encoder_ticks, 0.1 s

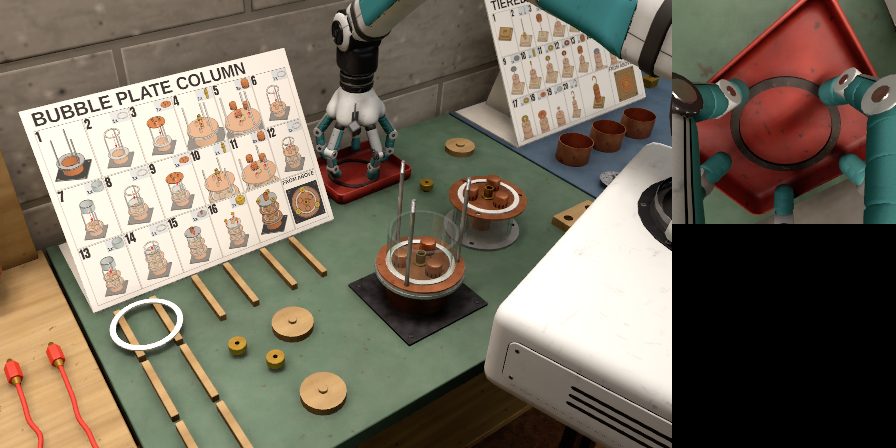R joints 25 76 52 0 52 -8, 690 -299 37, 0 0 -100, 95 -30 0, 93, tips 0 -54 146, 51 -17 146, 33 46 146, -32 43 146, -52 -16 147. Torso joints 814. Base. Camera 38 544 679, 51 -62 -60, -77 -64 0
2338,2915,2635,2049,2642,1956,93,0,-54,146,51,-17,146,33,46,146,-32,43,146,-52,-16,147,814,0,0,2048

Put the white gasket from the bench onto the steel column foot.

2337,2828,2737,2049,2628,1957,93,0,-54,146,51,-17,146,32,44,146,-32,44,146,-52,-17,147,814,0,0,2048
